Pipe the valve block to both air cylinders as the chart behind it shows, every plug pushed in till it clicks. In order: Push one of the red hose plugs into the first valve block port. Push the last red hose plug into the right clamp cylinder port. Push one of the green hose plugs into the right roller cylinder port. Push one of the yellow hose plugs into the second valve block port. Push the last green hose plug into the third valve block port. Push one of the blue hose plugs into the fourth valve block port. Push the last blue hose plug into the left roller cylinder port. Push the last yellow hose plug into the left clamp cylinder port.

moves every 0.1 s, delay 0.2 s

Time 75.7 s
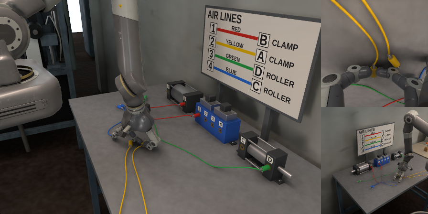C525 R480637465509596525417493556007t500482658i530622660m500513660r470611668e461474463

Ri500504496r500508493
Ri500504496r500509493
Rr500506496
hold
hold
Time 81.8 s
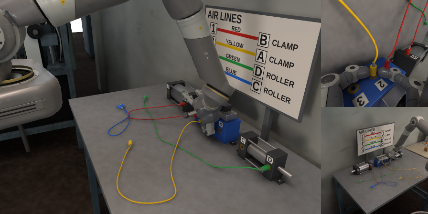C525 R538628495494574567467435569017t500478658i530628654m500518660r470624657e494492429

R497501499499499501500
R498500500i500499501
R499500501500500500500
Rt500501500
hold
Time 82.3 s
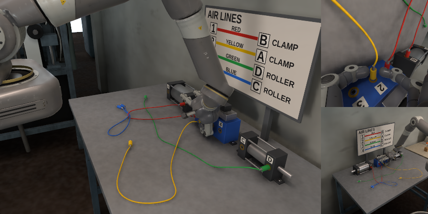C525 R537628494493575566467436569021t500477658i530625656m500521660r470624657e494492429

Rt500505500m500495500
Rt500505500
Rm500495500
Rt500498500m500494500
R500500500m500495500
Rt500501499i500499501m500496498
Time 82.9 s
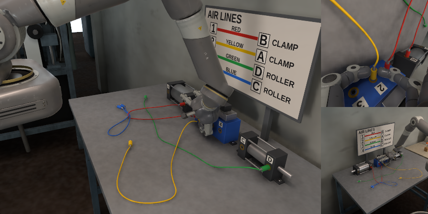C525 R537628494493575566468436569012t500481658i530625657m500516660r470624657e494492429

Rt500508496i500496503m500491494r500497503
Rt500513494i500492506m500485490r500493506
Rt500513493i500492506m500484489r500491508
Rt500513494i500492506m500482490r500492506
Ri500492506r500491506
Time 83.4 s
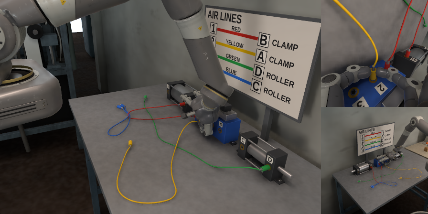C525 R537628494493575566468436569008t500481657i530621660m500512659r470622660e494492429

Ri500492505r500494504
Ri500492505m500482489r500498501
Ri500508494r500505497
Ri500511492r500505497
Ri500511492
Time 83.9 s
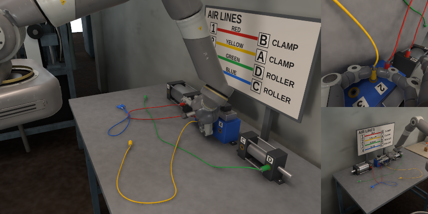C525 R537628494493575566468436569007t500482657i530608669m500513660r470605672e494492429

Ri500508494r500505497
Rr500504497
Ri500505496r500504497
Ri500504497r500504497
hold
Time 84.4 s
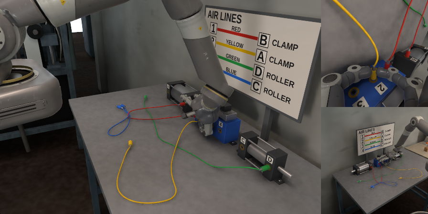C525 R537628494493575566468435569007t500482657i530623659m500513660r470610669e494492429

hold
hold
hold
R500499501
R502499502
R504500502
